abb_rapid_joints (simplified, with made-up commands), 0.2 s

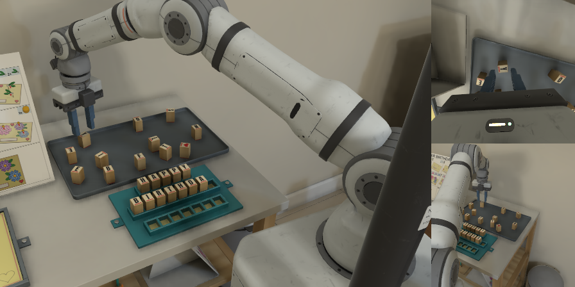R joints -29 63 53 0 65 4, 692 347 63, -2 0 -100, 42 -91 0, 34. Torso joints 482. Base. Camera -284 480 670, 73 -38 -57, -43 -90 5
MoveAbsJ [-28.7,63.4,52.8,0.3,64.6,3.8], v10, fine, tool0;
g_MoveTo 33.8;
Set_torso [482.3];
Set_base [0.0,0.0,0.0];

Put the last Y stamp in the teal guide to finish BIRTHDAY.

MoveAbsJ [-28.7,64.3,51.6,0.4,64.7,3.3], v30, fine, tool0;
